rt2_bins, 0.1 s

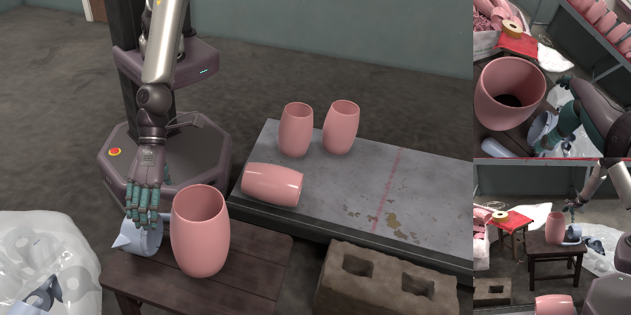R 531 -291 567, 11 -2 -99, 71 -70 9, 96, tips 16 -26 114, 21 120 115, 4 121 117, -12 121 113, -29 117 92. Camera 1065 -520 1199, -58 49 -66, 62 78 3

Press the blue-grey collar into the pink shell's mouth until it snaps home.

0 122 122 125 140 121 127 0 128 128 128 128 128 128 128 128 128 128 128 128 128 128 128
